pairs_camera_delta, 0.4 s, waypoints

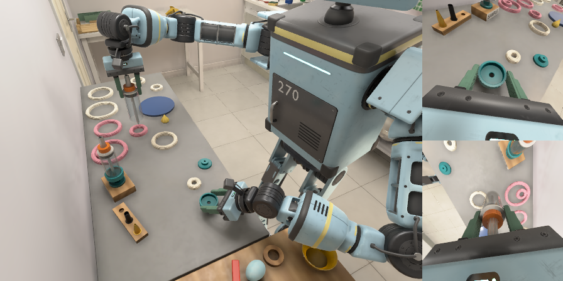R -270 -163 817, -1 76 65, -93 24 -29, 48. L -3 192 776, -74 17 65, 46 -58 67, 59. Base. Camera 699, 0 -76 -65

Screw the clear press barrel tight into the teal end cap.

R: position x=+3 y=+7 z=-5 rotation rx=+0.3 ry=-17.5 rz=-14.9 grip=-6 | L: position x=-91 y=-29 z=+19 rotation rx=-0.6 ry=+1.5 rz=+1.3 grip=-6 | base forward=+0 left=+0 turn_left=+0.0
